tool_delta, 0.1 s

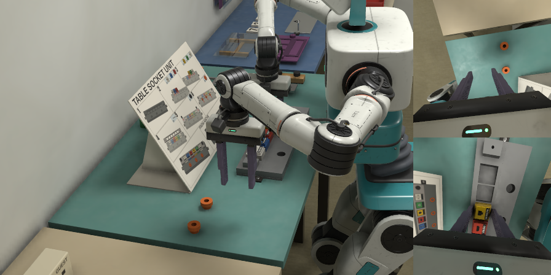R 127 927 1676, 0 100 0, 95 0 -32, 57. L 21 842 1264, 0 100 0, -95 0 32, 57. Base. Camera 965, -3 49 87, 100 7 0

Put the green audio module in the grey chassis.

R502499483500500501500 B500500500
